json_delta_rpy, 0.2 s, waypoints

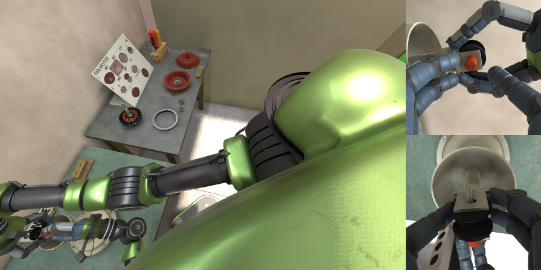R 374 395 315, 0 0 -100, 83 -56 0, 27, tips 0 -23 144, 12 22 146, -12 22 146. L 348 354 330, 55 83 -3, 24 -11 97, 28, tips 0 23 146, 12 -22 147, -12 -22 147. Base. Camera 84 -37 912, 38 -30 -87, -61 -79 0

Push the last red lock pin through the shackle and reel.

{"right": {"position": {"x": -0.1, "y": -0.4, "z": 1.1}, "rotation": {"roll": 0.1, "pitch": 0.1, "yaw": 0.0}, "grip": 0.10, "thumb": {"thumb_x": 0.0, "thumb_y": 15.0, "thumb_z": -5.0}, "index": {"index_x": 0.0, "index_y": -14.0, "index_z": -4.0}, "middle": {"middle_x": 0.0, "middle_y": -13.0, "middle_z": -5.0}}, "left": {"position": {"x": -5.0, "y": -6.7, "z": 4.2}, "grip": 0.22, "thumb": {"thumb_x": 0.0, "thumb_y": 0.7, "thumb_z": 0.2}, "index": {"index_x": 0.0, "index_y": 0.2, "index_z": 0.0}}, "base": {"forward": -0.1, "left": -0.1, "turn_left": 0.0}}
